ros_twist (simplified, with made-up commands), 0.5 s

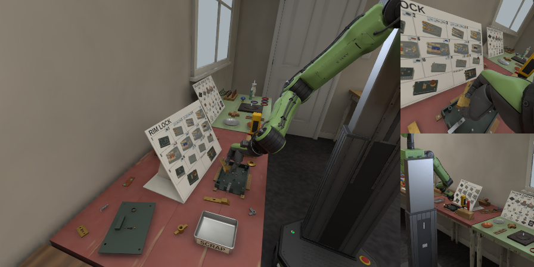R 274 -546 94, 18 -27 -94, -79 -62 3, 12, tips 15 28 124, 15 65 126, 6 45 63, -10 43 56. Base. Camera 881 -396 550, -81 -38 -45, -44 90 3

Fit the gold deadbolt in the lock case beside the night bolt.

twist: {linear: {x: 0.013, y: 0.051, z: -0.021}, angular: {x: 0.03, y: 0.10, z: -0.57}}
gripper: {position: 0.000}
thumb: {thumb_x: 0.000, thumb_y: 0.000, thumb_z: 0.000}
index: {index_x: 0.000, index_y: 0.000, index_z: 0.000}
middle: {middle_x: 0.000, middle_y: 0.000, middle_z: 0.000}
ring: {ring_x: 0.000, ring_y: 0.000, ring_z: 0.000}
cmd_vel: {linear: {x: 0.000, y: 0.000}, angular: {z: 0.000}}
